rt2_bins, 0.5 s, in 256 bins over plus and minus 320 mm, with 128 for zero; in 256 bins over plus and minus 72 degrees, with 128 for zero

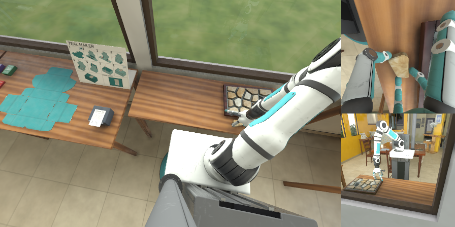R 371 -215 25, 0 0 -100, 53 -85 0, 60, tips 0 -38 147, 112 -37 130, 21 29 147, -23 32 147, -113 -37 129. Base. Camera -1 195 894, 38 7 -92, 17 -98 0

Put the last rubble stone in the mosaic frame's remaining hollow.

0 128 128 128 128 128 128 191 128 136 125 125 129 130 124 123 125 132 123 126 130 129 130 128 128 128
